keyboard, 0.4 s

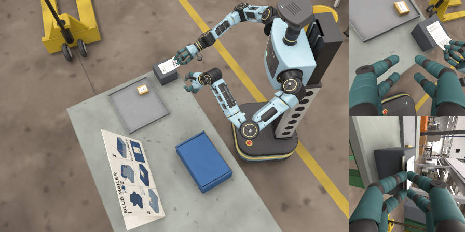R -77 1441 1177, -84 31 -44, -28 -95 -14, 0, tips 19 -5 130, 19 5 130, -19 5 130, -19 -5 130. L -12 1370 961, -53 77 36, 15 -34 93, 26, tips 18 21 131, 19 -21 131, -19 -21 131, -19 21 131. Base. Camera 1530, -6 87 49, 100 7 0

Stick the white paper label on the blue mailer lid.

R> d5 r45 w3 L> d1
